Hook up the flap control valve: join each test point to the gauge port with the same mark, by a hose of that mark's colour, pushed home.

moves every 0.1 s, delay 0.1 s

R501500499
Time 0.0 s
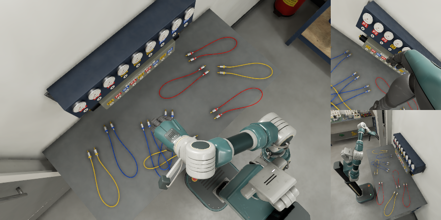C577 R503687267500600500431500572096t515488623i521606624m504606625r487607622l472604602e589681272

hold
Ri501500500r500489501l500498501
Ri502500500m501500500r500458494l502476507
Rm502500500r502437467l506446496
Rm502500500r503449447l507439468
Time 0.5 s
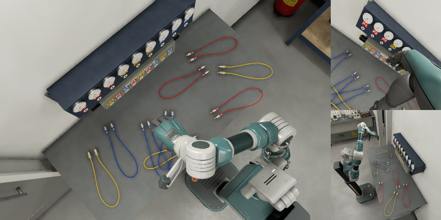C577 R503687267500600500431500572096t515488623i522605624m504606625r487591622l472598605e590681272

Ri501500500r502476456l505461455
Rr501496479l501489465
Rl500501483
Rr500500498
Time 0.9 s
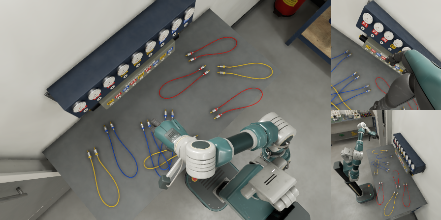C577 R503687267500600500431500572096t515488623i524605624m506606625r490540571l478538566e589681272

Rr500501496l501500497 B501503500
B503512500
Rr500500498 B506525500
Rr500500499 B509538500
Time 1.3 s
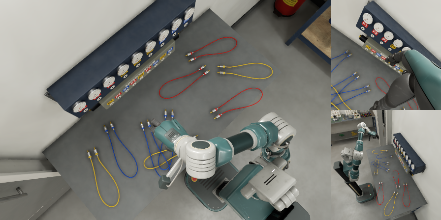C577 R503687267500600500431500572096t515488623i524605624m506606625r490540567l479539560e588681272

B512549500
R497500496 B514556500
B516560500
B516561500
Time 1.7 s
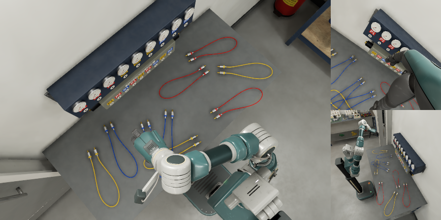C577 R486688257500600500431500572096t515488623i524605624m506606625r490540566l479539560e572681262

B515559500
B513555500
B512547500
B509538500
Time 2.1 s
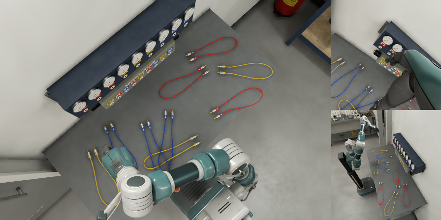C577 R464688246500600500431500572096t515488623i524605624m506606625r490540566l479539560e551681250

B507526500
B503513500
hold
hold
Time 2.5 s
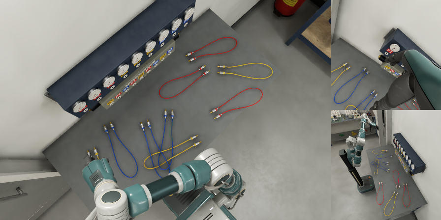C577 R453687239500600500431500572096t515488623i524605624m506606625r490540566l479539560e540680245

hold
hold
hold
hold
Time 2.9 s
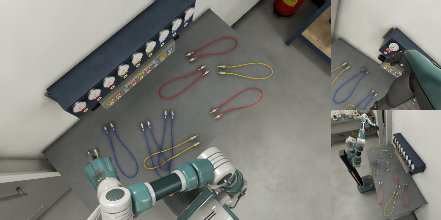C577 R455687240500600500431500572096t515488623i524605624m506606625r490540566l479539560e541681245

hold
hold
R506510505500503500500t500501500i500497501m500499500e504502515
R511521512500508500500t500506501i500490501m500493500e511503526
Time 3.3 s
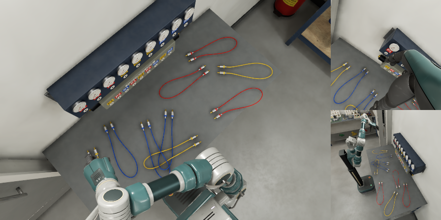C577 R454687240500600500431500572096t515488623i524605624m506606625r490540566l479539560e540681245

R518534521500514501500t500512501i500486501m500488500e520502532
R522541526500518501500t500515501i500488500m500488500e525501529
R524546527500522501500t500512500i500490500m500488500e525501525
R524547527500525501500t500512500i500489500m500488500e520501519
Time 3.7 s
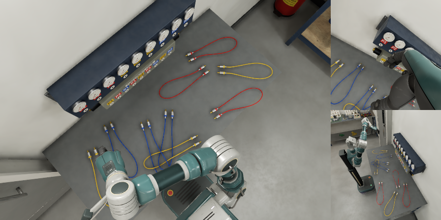C577 R460699247499600500444499583079t515499624i524592626m506595625r490540566l479539560e547681256

R523547526500528501500t500513500i500489500m500488500
R522547526500529501500t500513500i500489500m500488500
R522546526500531501500t500511500i500488500m500488500
R522545526501532501500t500509500i500488500m500488500e503503506
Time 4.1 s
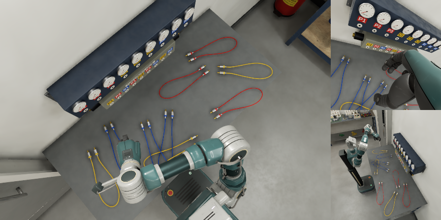C577 R470721260497600500482499598047t515516624i524577626m506579625r490540566l479539560e555682264

R522544525501532501500t500509500i500494500m500489500e500502504
R521543524501532501500t500503500i500496500m500495500
R520543524501532501500t500503500m500497500
R520543524501532500500t500503499i500496499m500498499l500500499
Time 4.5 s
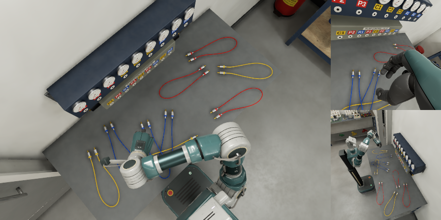C577 R479739271495600503526499596028t515524624i524568626m506568625r490540566l479539560e555684266

R520543524501532500500t501516496i499491498m500491497r500500497l500500498e490508509
R520543524502532500500t500502500i500499500m500499500r500500499l500500499e489509509
R520544524502532501500t501510498i499496499m500495499r500500498l500500499e489513514
R521545524502532501500t499493502i501505501m500504502r500500501l500500501e490522527
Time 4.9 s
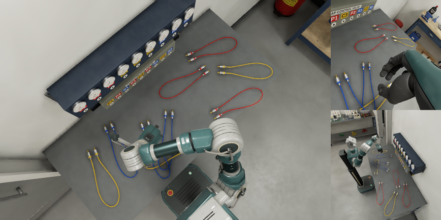C577 R486754280497600506561498579013t516534622i523561624m506562624r490540565l479539559e552686269

R521546525501532500500e491526531
R521547526501531500500e492525527
R521547526502529500500m500502500e493523522
R521547525502527500500e495525524
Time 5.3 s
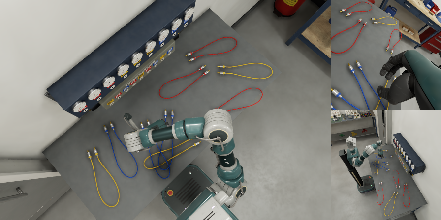C577 R495773291499600508589497545023t515528624i524566625m506565626r490540566l479539559e548695279

R521548525501525500500e500533532
R521548525501523500500e506542537
R521549525501519500500e509544535
R520548524501515500500e510543531
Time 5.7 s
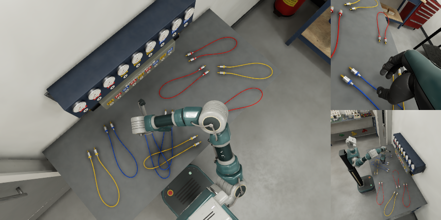C577 R503792302502599510599497512024t515527624i524566625m506566625r490540566l479539559e548708291

R518544521501509500500e510538525
R515540517e510536521
R511532512e509532516
R507524507e505524511
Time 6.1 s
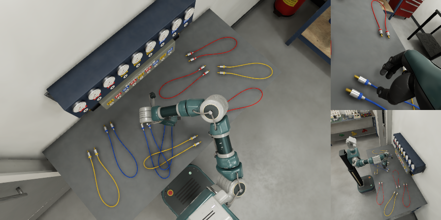C577 R511811311504599510600496497024t515527624i524566625m506566625r490540566l479539559e553723301

R503513503
hold
hold
hold
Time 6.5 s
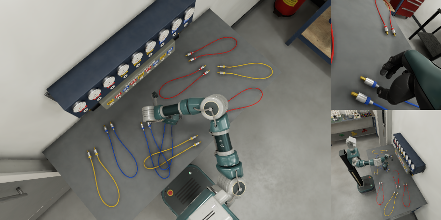C577 R513817313504599510600496497024t515527624i524566625m506566625r490540566l479539559e554729304

hold
hold
R500499498
hold
R500498497
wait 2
R500500499
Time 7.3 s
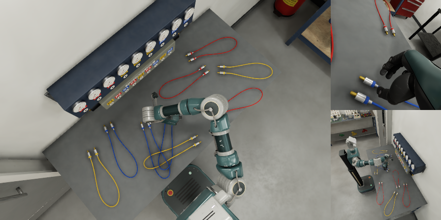C577 R513817313504599510600496497024t515527624i524566625m506566625r490540566l479539559e554729304

hold
R502504502t500497500i500503500m500503500
R505510508
R506516511500501499500
R505519509e503521507
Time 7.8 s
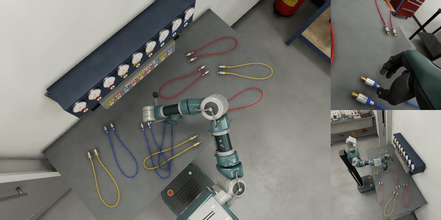C577 R513819314504599510600496497028t515525624i524568625m506569625r490540566l479539559e554730305

R503519505e503522507
R502517501
R501513499
R500510498
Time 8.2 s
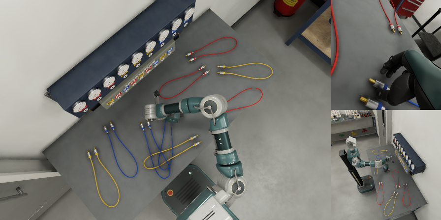C577 R515826318505599510600495496030t514524624i524569625m506569625r490540566l479539559e555737307

R500509498
R501509499
R501509499500500499500t500498501
Rt500497501
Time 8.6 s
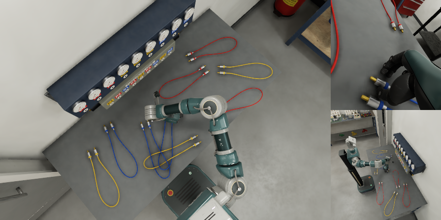C577 R514827317504599510600497497028t515526624i524569625m506570625r490540566l479539559e555738307

hold
Rt500500501i500497500m500498500
Rt500502501i500495500m500496500
Ri500495500
Rt500503501i500494500m500496501
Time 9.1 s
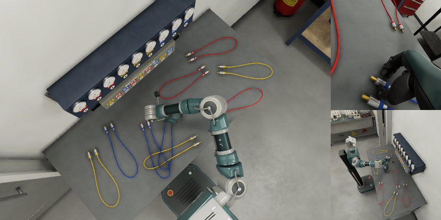C577 R514827317503599511600497497024t515528624i524566626m506568625r490540566l479539559e555738307

Ri500494500m500496501
Rt500504500i500494500m500496500
Rt500505500i500494500m500495500
R503509498t501506500i500494500m500495500
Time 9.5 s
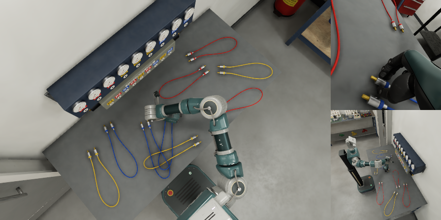C577 R514827318503599511600497497017t514529625i524559626m506563625r490540566l479539559e555738307

Rm500495500
Rt501501499i499499499m500495500
Rm500495500
Rt501508498i499495498m500498499
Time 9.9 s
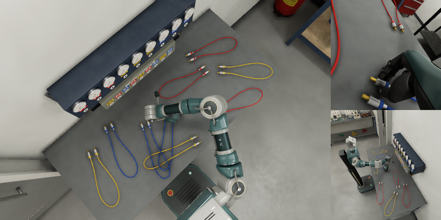C577 R514827318503599511600497497014t514528625i524556626m506558625r490540566l479539559e555738307

Rt502520495i498490497m500495497r500500498l500500498
Rt503531490i497486495m499491495r500500497l501500497
R503508498t504533488i496485494m499489494
R504502498r500500497l501501497
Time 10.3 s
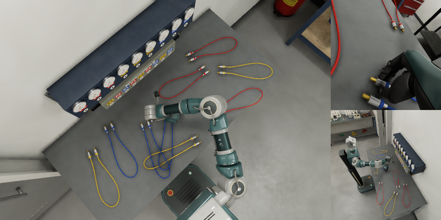C577 R514827318503599511600498497010t514530624i524555625m506556624r490540564l479539557e555738307

R505493498r500500497
R505482501l500500498
R504470505i498483493r500500497l500500498
R507463514500495496500
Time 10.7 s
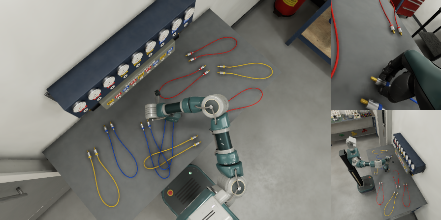C577 R515823319504599510600496496010t514531625i522556626m505557624r490540561l479540555e556736307

R511459524501489492500t504530488r500501497l500501498
R514460533502483488500
R514463536503480486500
R514468537504477484500r500501499l500501498e499483493
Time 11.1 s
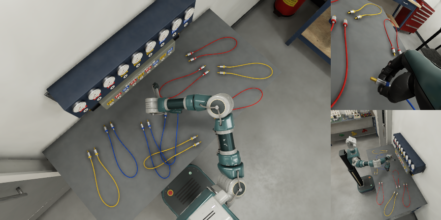C577 R520808329514598513598485513010t514531625i523555626m505557624r490541558l478541552e560729306

R514471537505476484500e501483493
R515473539507476484500e504484494
R515475541508476485500r499501499e509489497
R514477543509478487500e518499502
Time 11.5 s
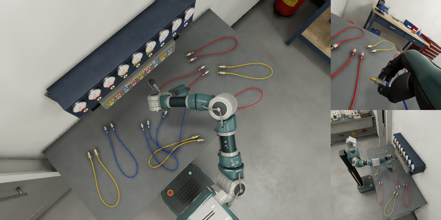C577 R526796346528592527583463541010t514531625i523555626m505557624r490541557l478542551e561722303

R512480544509480489500e525510507
R509485543507485492500e524518510
R505490539505490495500e517521510
R499496531e506521508
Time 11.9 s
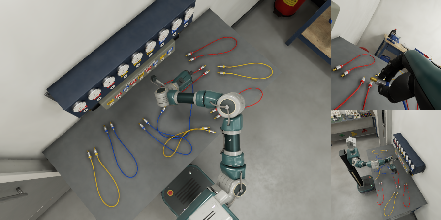C577 R531788366532584544564447555010t514531625i523555626m505557624r490542556l478542551e571726306

R495501522
R495502511
hold
hold
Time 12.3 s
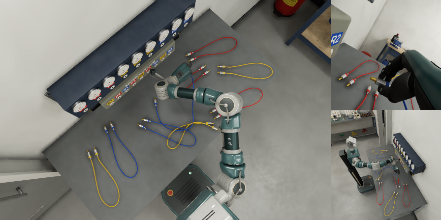C577 R529788372532584545563446556010t514531625i523555626m505557624r490542556l478542551e570729307

R501500498
hold
hold
hold
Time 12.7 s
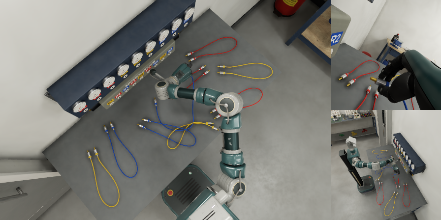C577 R530788372532584545563446556010t514531625i523555626m505557624r490542556l478542551e570730307

R492498506504499501500
R483497515507499502500e484513503
R476497522508499502500e478518503
R475498524506499501500e473518502
R476497524
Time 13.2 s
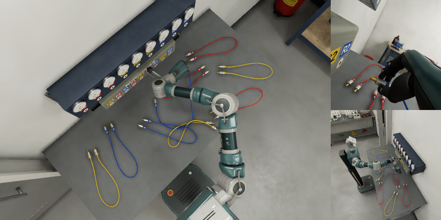C577 R524788378530581551564444552010t514531625i523555626m505557624r490542556l478542551e565733308

R478497521
R484498515
R490499509
R494498506
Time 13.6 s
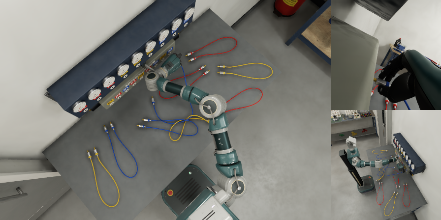C577 R515787387529580553564442551010t514531625i523555626m505557624r490542556l478542551e554738307

R495499504e493511500
R496499502e494511501
R497500501t505530488r500501500e495510501
Re496505500
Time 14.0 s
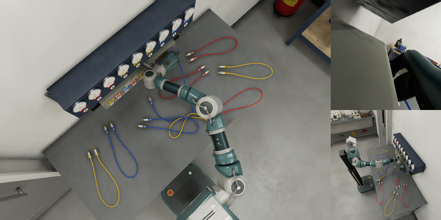C577 R513787390529580553564442551010t514531625i523555626m505557624r490542556l478542551e551741307

hold
hold
R497498499t506535485i497480491m500487493
R496498500t507541480i496477489m500484491
